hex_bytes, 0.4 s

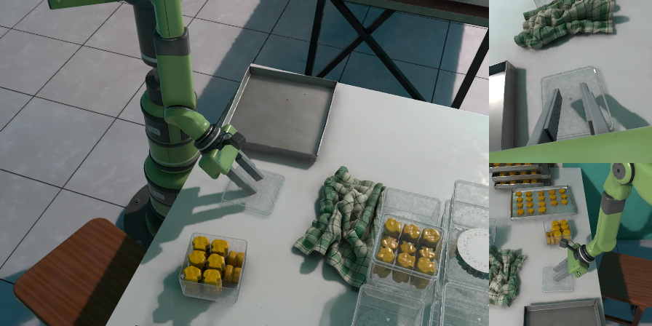R 25 935 805, 67 71 -24, -33 0 -94, 32. Camera 1626, 0 73 68, 100 0 0

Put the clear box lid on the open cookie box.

7A87F8859800800800B03
